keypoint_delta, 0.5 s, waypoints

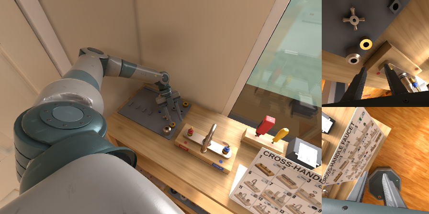R 487 408 -5, 0 100 0, -21 0 -98, 40. L 85 703 520, 33 83 -45, 93 -20 30, 49. Base. Head 47 48. Camera 815, 0 75 67, 100 0 0

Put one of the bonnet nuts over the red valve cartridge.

R500500500 L525497478429554574421529632 B500500500
